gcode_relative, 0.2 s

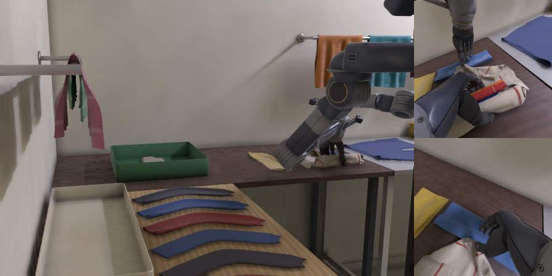R 696 9 42, -26 35 -90, 96 10 -24, 25, tips 15 27 125, 21 67 125, 4 67 126, -13 67 122, -28 70 109. L 510 -29 19, 4 -34 -94, -100 0 -4, 66, tips 15 -7 124, 21 -87 125, 4 -88 125, -12 -88 121, -27 -88 109. Base. Camera -1135 972 468, 95 -25 -19, -26 -97 0

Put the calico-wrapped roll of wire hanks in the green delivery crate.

T1 G91 G1 X1.4 Y-2.0 Z3.7 A0.3 B-0.6 C0.0 S25.1
T2 G91 G1 X0.0 Y0.0 Z0.0 A0.0 B0.0 C0.0 S61.7
